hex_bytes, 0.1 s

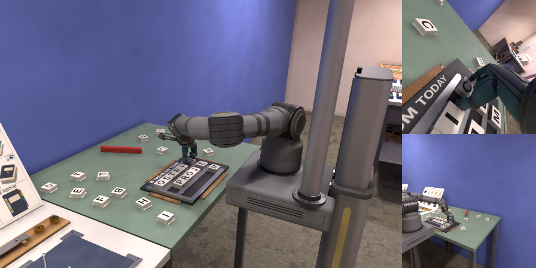R -29 562 1171, 0 100 0, 46 0 89, 31, tips 13 10 105, 13 69 106, 6 37 62. Base. Camera 587, 1 35 93, 100 -3 0

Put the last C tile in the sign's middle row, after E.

83481579B7FE80078E9DA800800800800800800800800800800800800
